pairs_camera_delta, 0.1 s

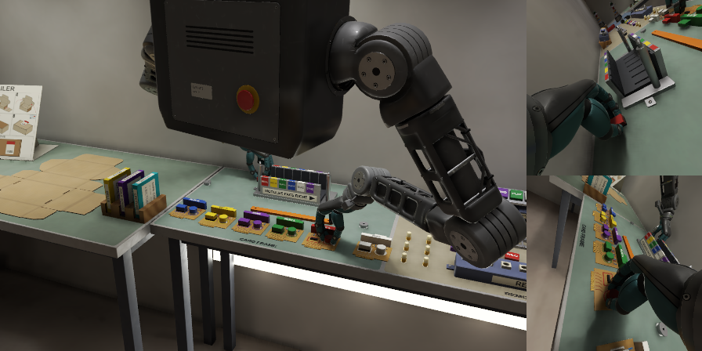R 176 166 1261, -1 92 39, -65 -30 70, 15, tips 16 32 124, 23 61 125, 6 62 124, -10 43 56. L -8 0 1661, 9 93 36, -97 0 24, 14, tips 15 -30 124, 24 -58 125, 7 -59 125, -10 -42 56. Base. Camera 650, 0 -93 -38

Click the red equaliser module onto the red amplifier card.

R: position x=+1 y=+14 z=-1 rotation rx=-0.7 ry=+0.1 rz=-0.2 grip=-14 thumb thumb_x=+3 thumb_y=+30 thumb_z=-13 index index_x=-2 index_y=-14 index_z=-5 middle middle_x=+0 middle_y=-14 middle_z=-6 ring ring_x=+0 ring_y=-1 ring_z=+0 | L: position x=+0 y=+1 z=-1 grip=-14 thumb thumb_x=+2 thumb_y=-19 thumb_z=-6 index index_x=-2 index_y=+9 index_z=-3 middle middle_x=-1 middle_y=+9 middle_z=-4 ring ring_x=+0 ring_y=+0 ring_z=+0 | base forward=+0 left=+0 turn_left=+0.0
